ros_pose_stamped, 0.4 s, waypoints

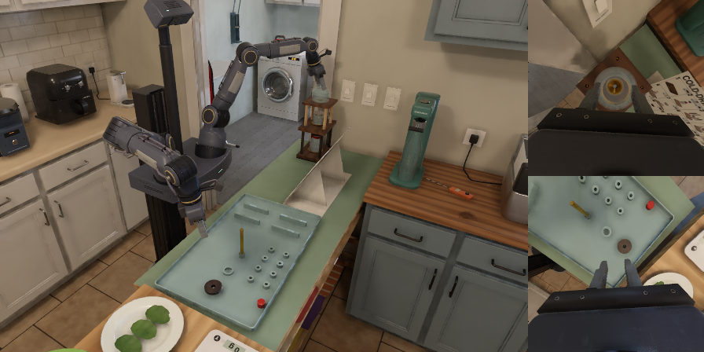R 513 -497 1097, 14 14 -98, 70 -71 0, 31. L 455 593 1258, 27 27 -92, 71 -70 0, 55. Base. Camera 1092 -1173 1817, -41 75 -51, 87 49 2
right_pose: {position: {x: 0.5132, y: -0.4970, z: 1.0974}, orientation: {x: -0.920, y: -0.378, z: -0.094, w: 0.038}}
right_gripper: {position: 0.0305}
left_pose: {position: {x: 0.4553, y: 0.5932, z: 1.2577}, orientation: {x: -0.906, y: -0.377, z: -0.180, w: 0.073}}
left_gripper: {position: 0.0550}
base: {forward: 0.0000, left: 0.0000, turn_left: 0.000}

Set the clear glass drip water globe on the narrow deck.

right_pose: {position: {x: 0.5130, y: -0.4971, z: 1.0975}, orientation: {x: -0.920, y: -0.379, z: -0.093, w: 0.036}}
left_pose: {position: {x: 0.4551, y: 0.5929, z: 1.2568}, orientation: {x: -0.907, y: -0.373, z: -0.178, w: 0.075}}
left_gripper: {position: 0.0687}
base: {forward: 0.0000, left: -0.0003, turn_left: 0.000}
